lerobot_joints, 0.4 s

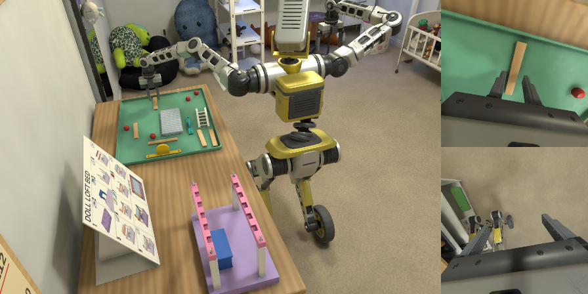R joints -5 115 27 116 -58 97 -145, 320 -338 220, 0 0 -100, 0 -100 0, 110. L joints 108 20 121 53 53 74 -65, 457 579 47, 0 0 -100, -5 -100 0, 34. Torso joints 237. Base. Camera -1236 576 913, 79 -15 -60, -25 -97 -8
{"right_j1.pos": -4.6, "right_j2.pos": 114.8, "right_j3.pos": 27.5, "right_j4.pos": 116.1, "right_j5.pos": -57.9, "right_j6.pos": 97.3, "right_j7.pos": -144.6, "right_grip.pos": 100, "left_j1.pos": 108.1, "left_j2.pos": 19.8, "left_j3.pos": 120.8, "left_j4.pos": 53.0, "left_j5.pos": 52.6, "left_j6.pos": 73.6, "left_j7.pos": -65.3, "left_grip.pos": 31, "t1.pos": 236.9, "forward.pos": 0.0, "left.pos": 0.0, "turn_left.pos": 0.0}

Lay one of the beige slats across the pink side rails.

{"right_j1.pos": -4.6, "right_j2.pos": 114.9, "right_j3.pos": 27.5, "right_j4.pos": 116.1, "right_j5.pos": -57.8, "right_j6.pos": 97.3, "right_j7.pos": -144.6, "right_grip.pos": 100, "left_j1.pos": 107.5, "left_j2.pos": 20.0, "left_j3.pos": 121.2, "left_j4.pos": 53.0, "left_j5.pos": 52.8, "left_j6.pos": 73.1, "left_j7.pos": -66.0, "left_grip.pos": 31, "t1.pos": 236.9, "forward.pos": -0.2, "left.pos": 0.0, "turn_left.pos": 0.0}
